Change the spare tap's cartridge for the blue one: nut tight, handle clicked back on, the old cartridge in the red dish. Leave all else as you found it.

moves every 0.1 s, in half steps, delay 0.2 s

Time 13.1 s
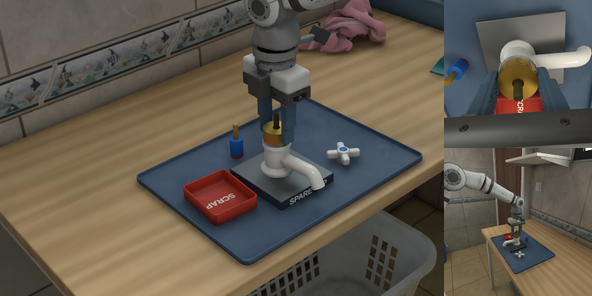C533 R516653494500600500568500427043e582558439

R498500499500384500500
R498500499500388500500
R499500497500402500500
R499500497500424500500
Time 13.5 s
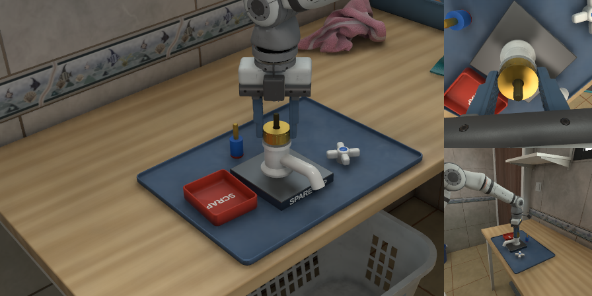C533 R516653494500600500600500498043e582558439

R499500497500456500500
R501500498500482500500
hold
hold
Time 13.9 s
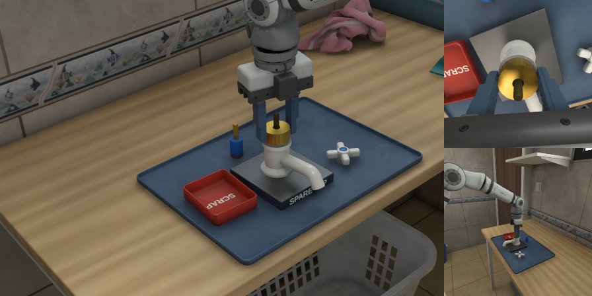C533 R516653494500600500591500542043e582558439

R501500498500502500510
hold
hold
hold
R500500500
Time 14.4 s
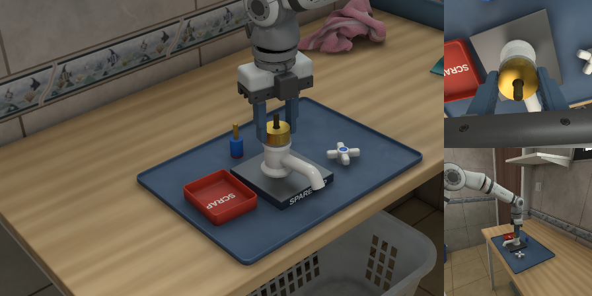C533 R516653494500600500591500542048e582558439

hold
R500500500500504500500
R500500500500526500500
R500500500500554500500
R500500500500584500500
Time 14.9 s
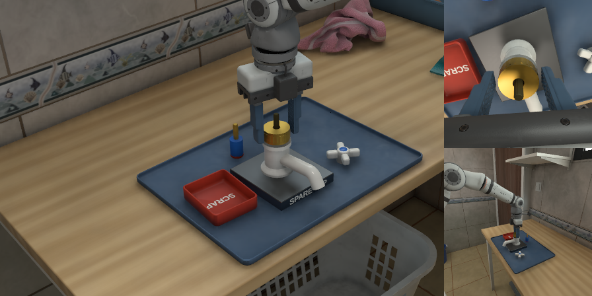C533 R516653494500600500592500540053e582558439

R500498500500602500500
R500498500500612500500
R500500500500614500500
R500500500500614500500
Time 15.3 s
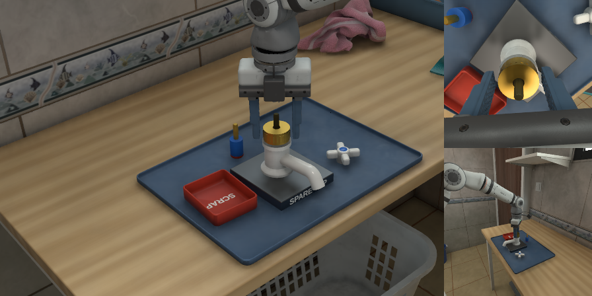C533 R516653494500600500598500481053e582558439

R500500500500614500500
R500500500500614500500
R502500501500614500500
R502500501500614500500
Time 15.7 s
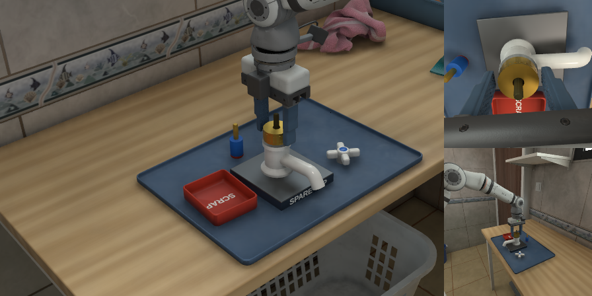C533 R516653494500600500555500417053e582558439

R500498500500614500500
R500498500500614500500
R500500500500614500500
R500500500500614500500
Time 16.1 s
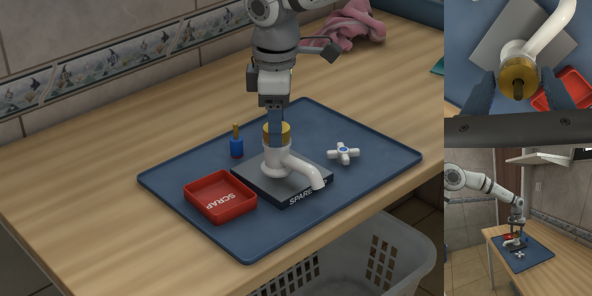C533 R516653494500600500489500401053e582558439

R500500500500614500500
R500500500500614500500
R501500498500614500500
R501500498500614500500
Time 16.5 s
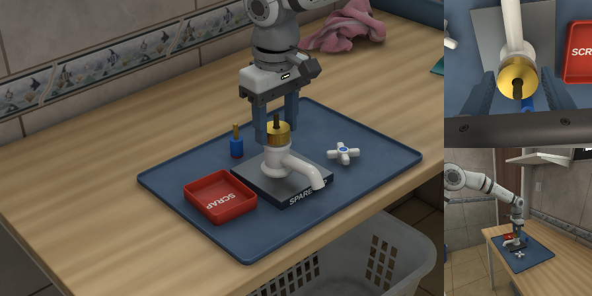C533 R516653494500600500415500447053e582558439

R500498500500614500500
R500498500500614500500
R500500500500614500500
R500500500500614500500
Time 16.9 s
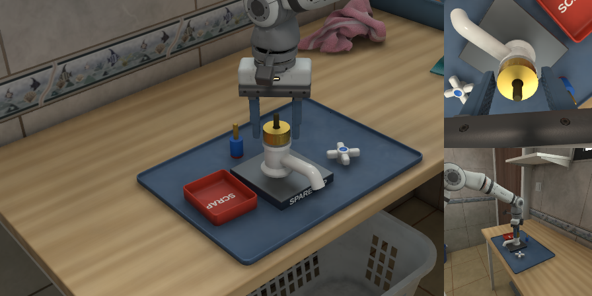C533 R516653494500600500403500523053e582558439

R500500500500612500500
R500498500500598500500
R500500500502576501500
R500500500502544501500
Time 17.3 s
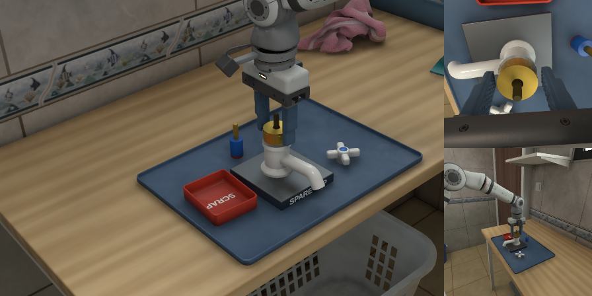C533 R516653494500600500447500585053e582558439

hold
hold
hold
R500498500500500500460
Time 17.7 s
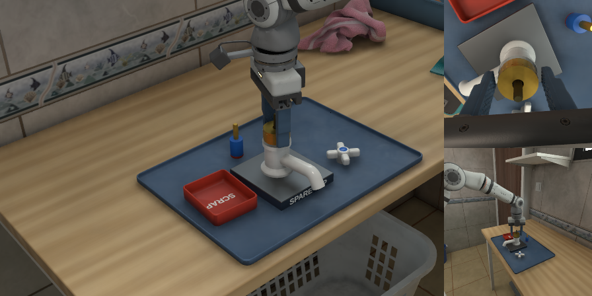C533 R516653494500600500472500596053e582558439

R500498500500500500460
R500500500500500500460
R502500501500500500460
R502500501500500500460
R502500501500500500490
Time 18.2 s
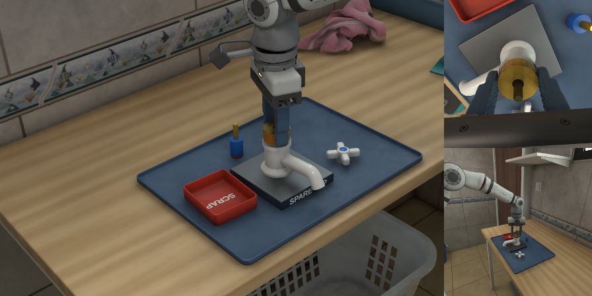C533 R516653494500600500472500596044e582558439

R502500501500486500490
R502500501500460500490
R502500501500430500500
R502500501500406500500
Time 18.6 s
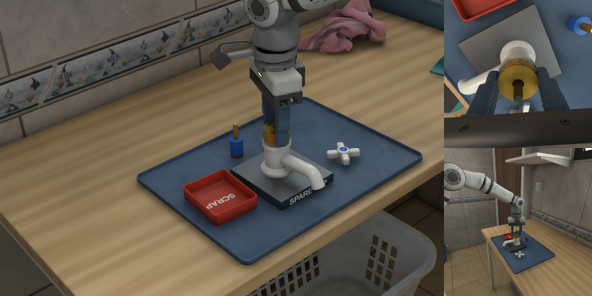C533 R516653494500600500466500594043e582558439

R502500501500390500500
R502500501500386500500
R499500502500384500500
R499500502501384498500
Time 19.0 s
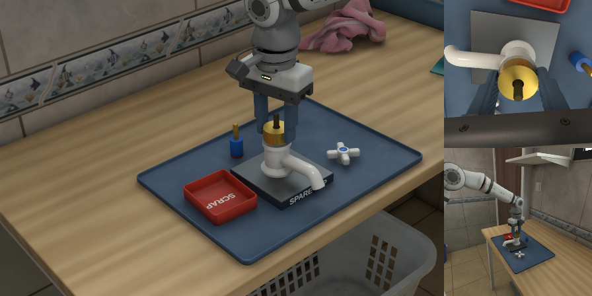C533 R516653494500600500415500553043e582558439

R499500502501384498500
R499500502501386498500
R499500502501386498500
R499500502501384498500
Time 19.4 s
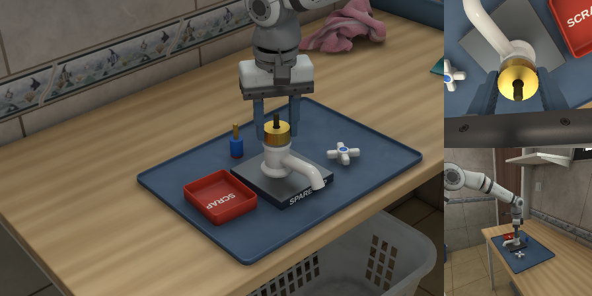C533 R516653494499600500403499477043e582558439

R497500501501384498500
R497500501500384500500
R497500501500384500500
R497500501502384501500
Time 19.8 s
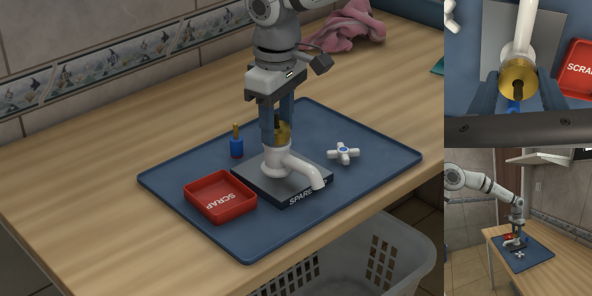C533 R516653494500600500448500414043e582558439

R497500501502384501500
R498500499502384501500
R498500499502386501500
R498500499500386500500
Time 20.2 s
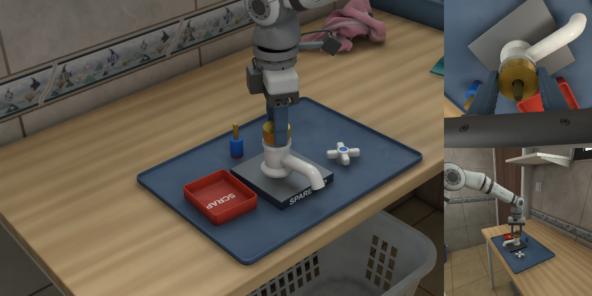C533 R516653494500600500526500403043e582558439

R498500499500386500500
R498500499500386500500
R499500497500386500500
R499500497500384500500
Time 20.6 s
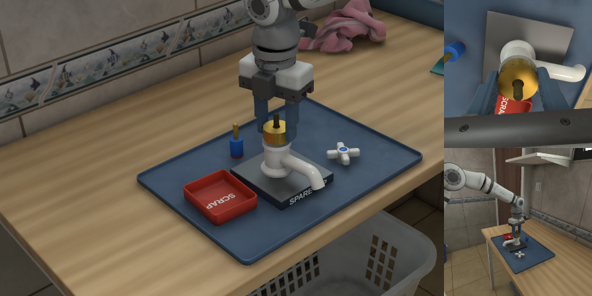C533 R516653494500600500587500451043e582558439

R499500497500394500500
R499500497500412500500
R499500497500440500500
R501500498500470500500
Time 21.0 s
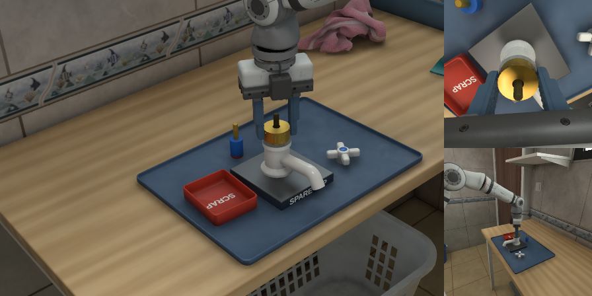C533 R516653494500600500597500524043e582558439

hold
hold
R501500498500500500510
hold
hold
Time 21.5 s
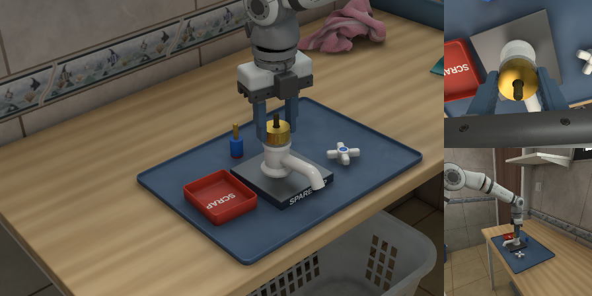C533 R516653494500600500590500543043e582558439

hold
R500500500500506500500
R500500500500528500500
R500500500500554500500
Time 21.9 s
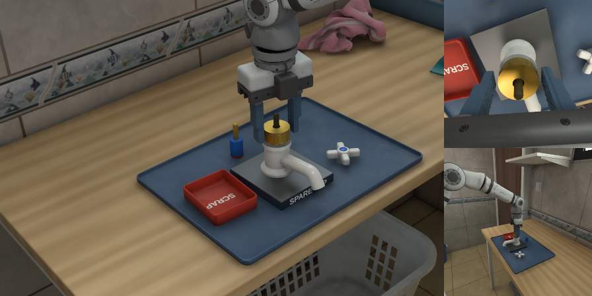C533 R516653494500600500590500543053e582558439

R500500500500584500500
R500500500500602500500
R500498500500612500500
R500498500500614500500
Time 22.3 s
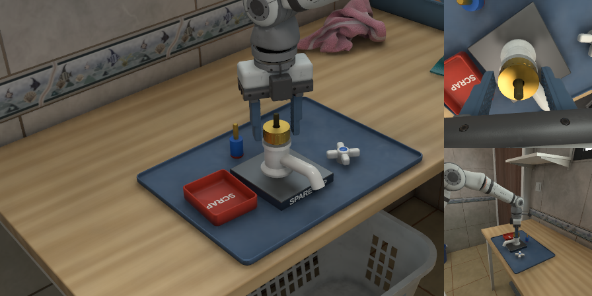C533 R516653494500600500599500510053e582558439

R500500500500614500500
R500500500500614500500
R502500501502614501500
R502500501502614501500
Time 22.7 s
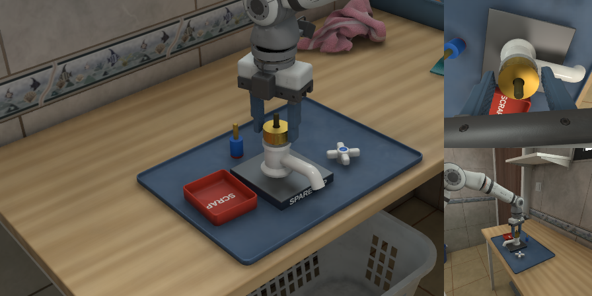C533 R516653494500600500578500437053e582558439

R501500498500614500500
R498500499500614500500
R500498500500614500500
R500498500500614500500
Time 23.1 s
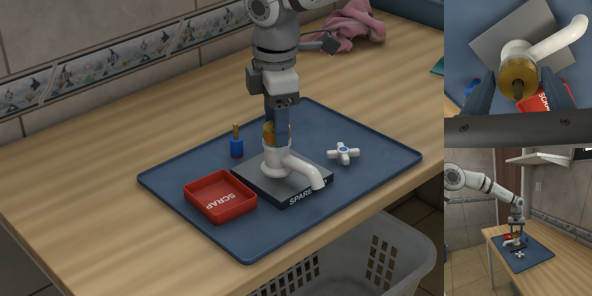C533 R516653494500600500509500400053e582558439

R502498501499614502500
R500500500499614502500
R500500500500614500500
R500500500500614500500
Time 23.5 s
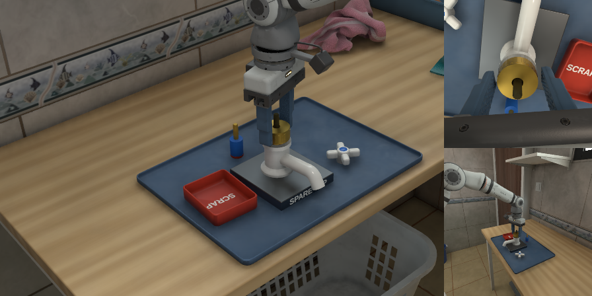C533 R516653494500600500435500424053e582558439

R500500500500614500500
R500500500500616500500
R500500500500616500500
R500500500500614500500
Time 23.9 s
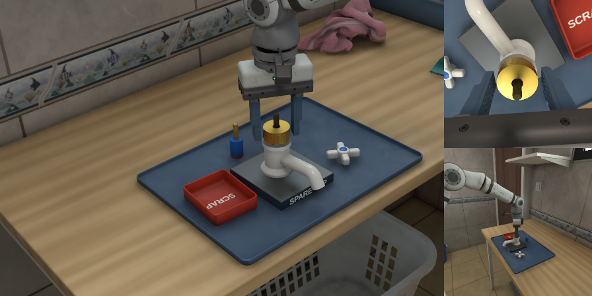C533 R516653494500600500400500493053e582558439

R501498498500614500500
R500498500500610500500
R500500500500596500500
R502500501500576500500
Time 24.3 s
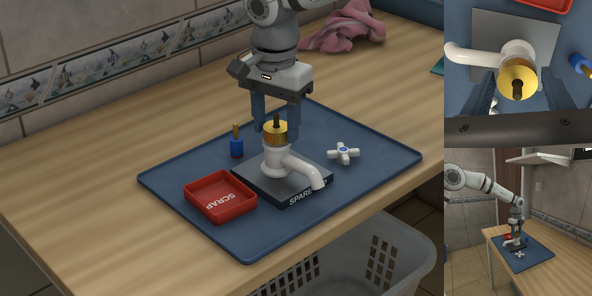C533 R516653494500600500419500559053e582558439

R501500498500544500500
R500500500502518501500
R500500500
hold
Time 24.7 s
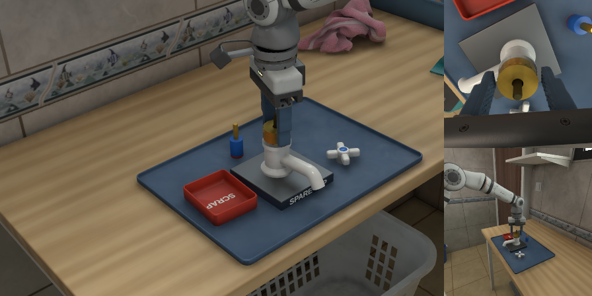C533 R516653494500600500468500595053e582558439

hold
R500500500500498500460
R500498500500498500460
R500498500500500500460
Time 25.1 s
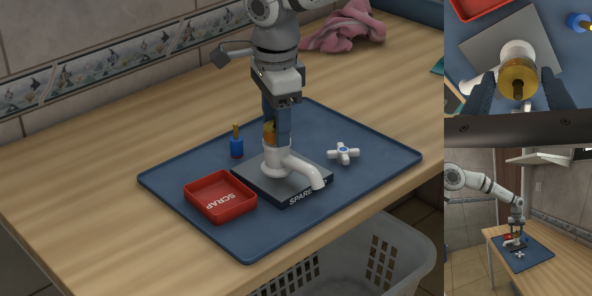C533 R516653494500600500472500596053e582558439

R500500500500500500460
R500500500500500500490
R500500500500500500490
R500500500500486500490
R500500500500460500500
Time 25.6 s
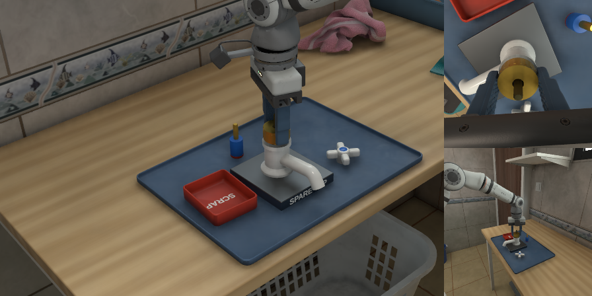C533 R516653494500600500471500596043e582558439

R500500500500430500500
R500500500500406500500
R500500500500392500500
R500500500500388500500
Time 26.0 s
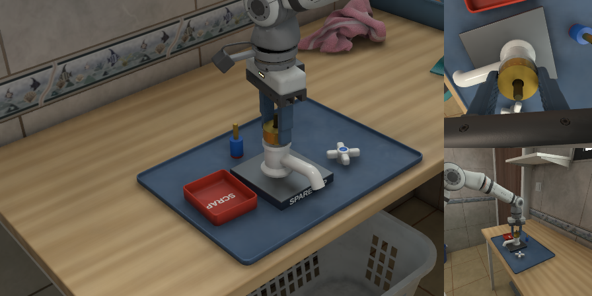C533 R516653494500600500448500585043e582558439

R500500500500386500500
R500500500500386500500
R500500500500386500500
R500500500501386498500
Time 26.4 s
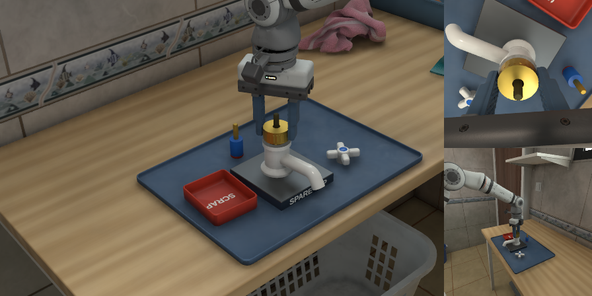C533 R516653494500600500403500526043e582558439

R500500500501384498500
R500500500501384498500
R500500500501386498500
R500500500501386498500
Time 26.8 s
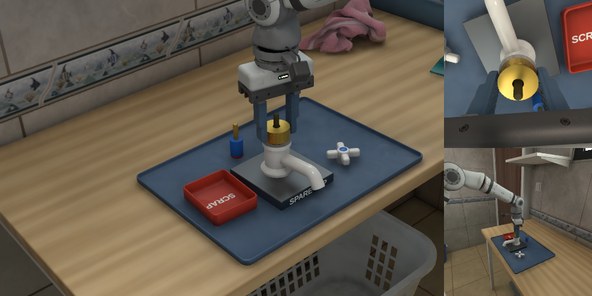C533 R516653494499600500414500449043e582558439

R498500499501386498500
R498500499501386498500
R498500499500386500500
R498500499502384501500
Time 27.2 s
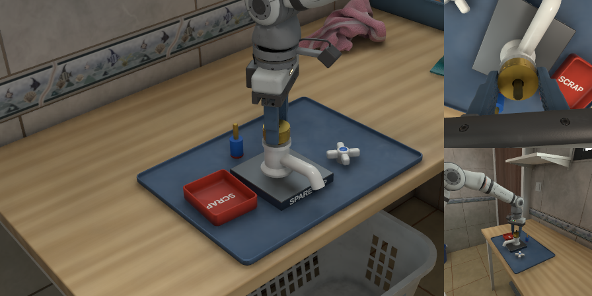C533 R516653494500600500477500403043e582558439

R498500499502384501500
R498500499500386500500
R498500499500386500500
R498500499500386500500
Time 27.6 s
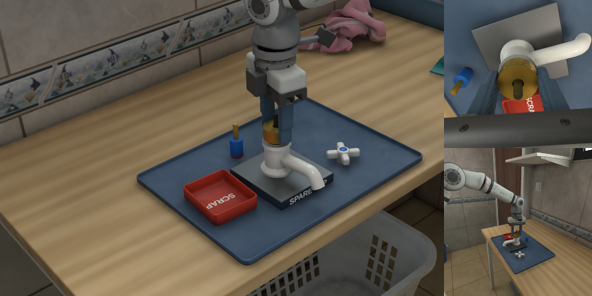C533 R516653494500600500554500416043e582558439

R498500499500386500500
R498500499500386500500
R498500499500394500500
R500500500500410500500
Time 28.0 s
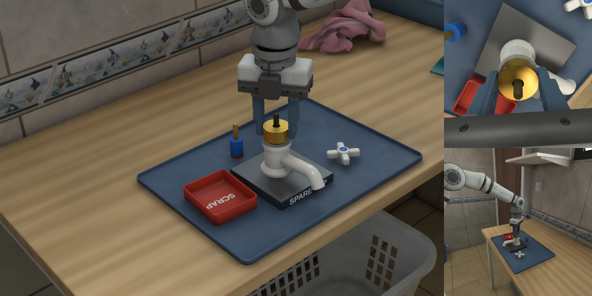C533 R516653494500600500598500479043e582558439

R500500500500440500500
R500500500500470500500
hold
hold
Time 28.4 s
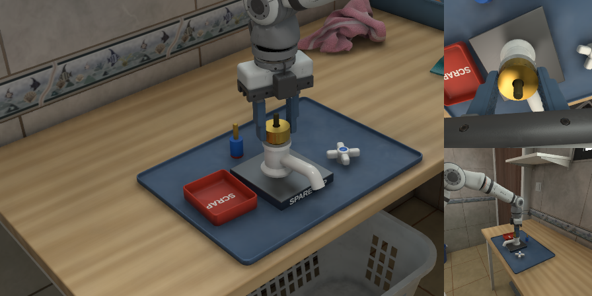C533 R516653494500600500592500539043e582558439

hold
R500500500500500500510
hold
hold
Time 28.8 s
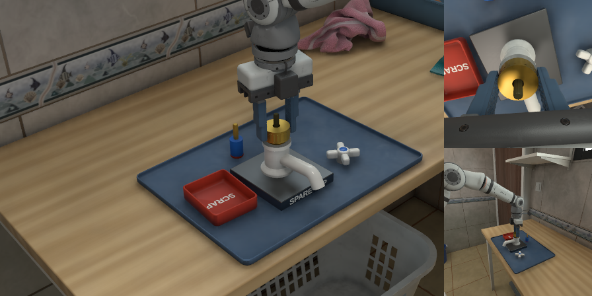C533 R516653494500600500590500543043e582558439

hold
R500500500500516500500
R500500500500540500500
R500500500500570500500
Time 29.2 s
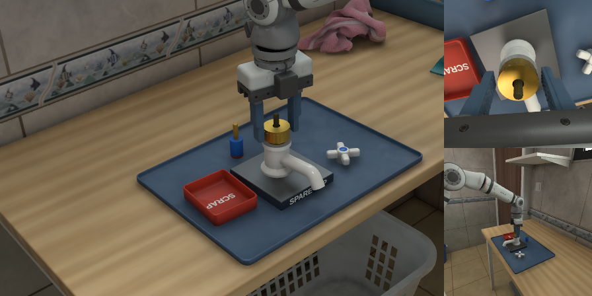C533 R516653494500600500590500543053e582558439

R501498498500594500500
R501498498500608500500
R500500500500614500500
R500500500500614500500
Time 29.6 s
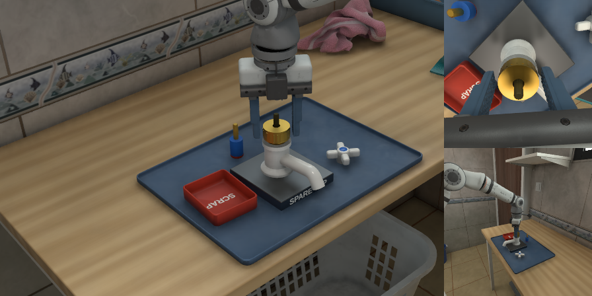C533 R516653494500600500600500501053e582558439

R500500500500614500500
R500498500502614501500
R500500500502614501500
R500500500500614500500
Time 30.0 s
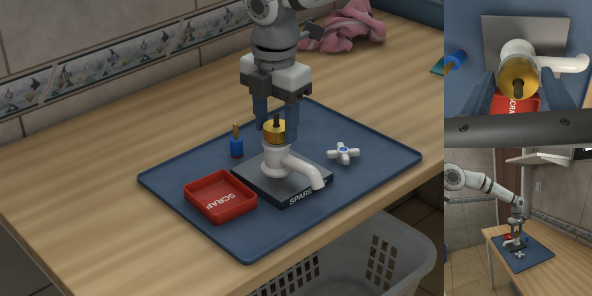C533 R516653494500600500564500423053e582558439

R500500500500614500500
R500498500500614500500
R500498500500614500500
R500500500499614502500
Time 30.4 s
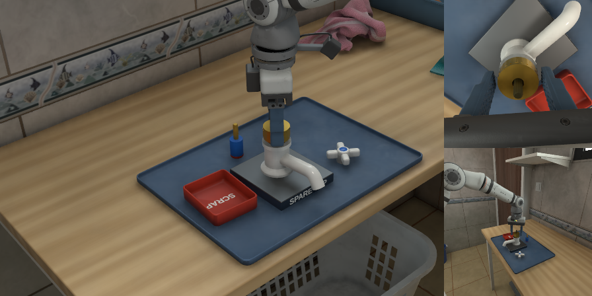C533 R516653494500600500490500401053e582558439

R502500501500614500500
R503500499500614500500
R500498500500614500500
R500500500500614500500
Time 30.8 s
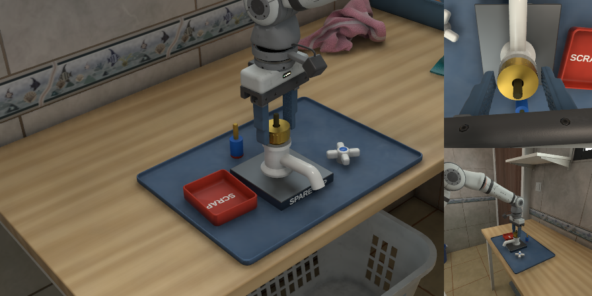C533 R516653494500600500422500438053e582558439

R500500500500614500500
R500500500500614500500
R500500500500614500500
R500500500500614500500
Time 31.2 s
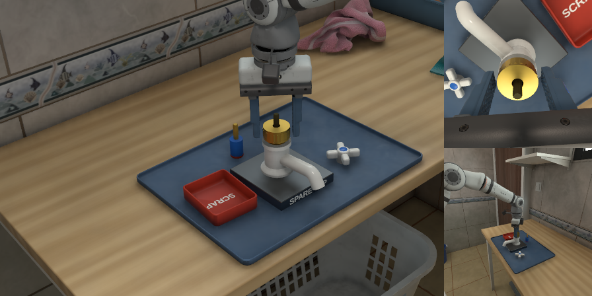C533 R516653494500600500401500512053e582558439

R500500500502614501500
R500498500502606501500
R501498498500588500500
R500500500499560502500
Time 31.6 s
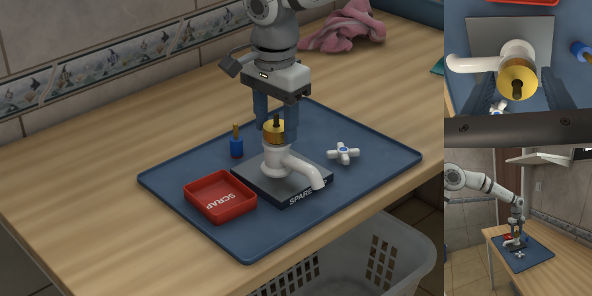C533 R516653494500600500439500579053e582558439

R500500500500530500500
hold
R500500500500500500500
hold
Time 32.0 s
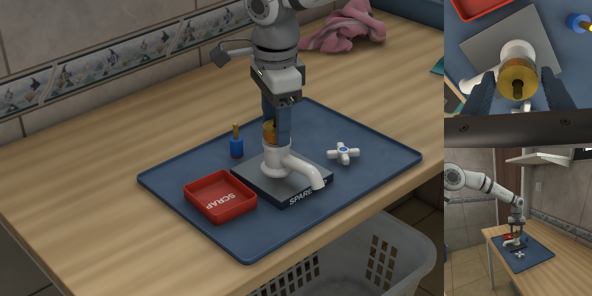C533 R516653494500600500471500596053e582558439

R502500501500500500460
R500498500500500500460
R500498500500500500460
R500500500500498500460
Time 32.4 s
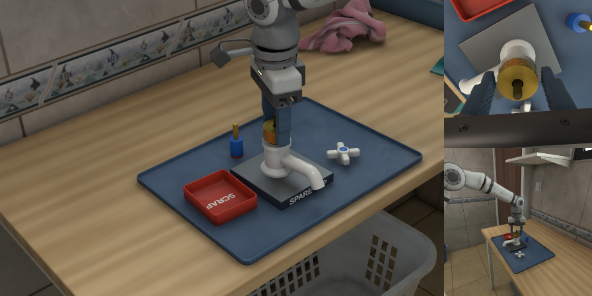C533 R516653494500600500471500596053e582558439

R500500500500498500460
R500500500500500500490
R500500500500496500490
R500500500500474500490
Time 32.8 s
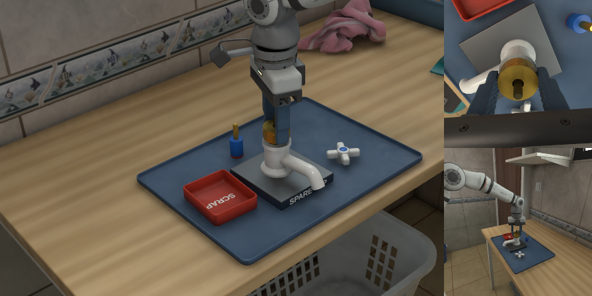C533 R516653494500600500471500596043e582558439

R500500500500446500500
R500498500500418500500
R500498500500398500500
R500498500500388500500
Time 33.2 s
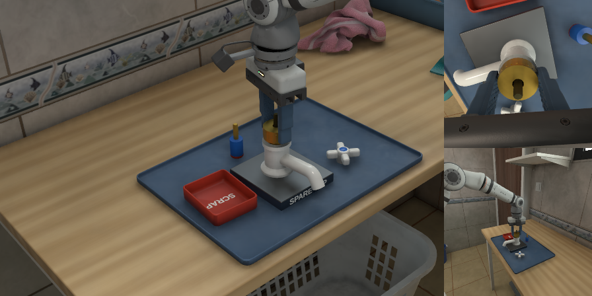C533 R516653494500600500448500586043e582558439

R500498500500386500500
R500498500500386500500
R500498500500386500500
R500498500500386500500
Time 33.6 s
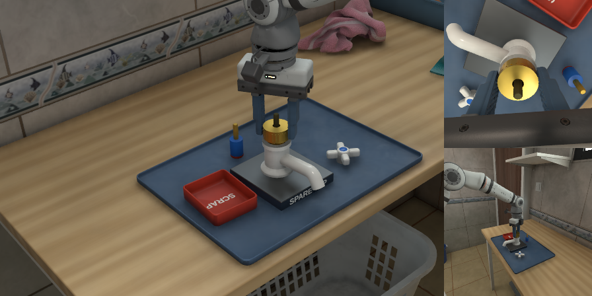C533 R516653494500600500403500525043e582558439

R500496500500386500500
R500496500500384500500
R500496500500384500500
R500496500500386500500
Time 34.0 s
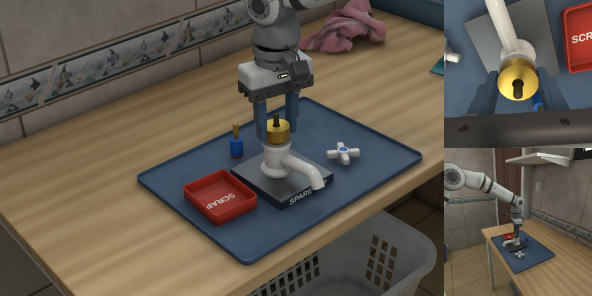C533 R516652494500600500409500458043e582558439

R500496500500386500500
R498496499500386500500
R498496499500386500500
R498494499500386500500
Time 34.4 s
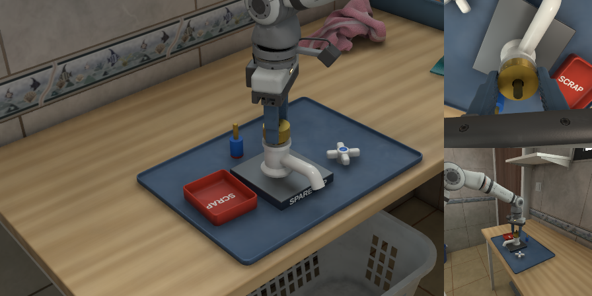C533 R516652494500600500477500403043e583558439

R498494499500386500500
R498494499500386500500
R498494499500384500500
R498494499500384500500
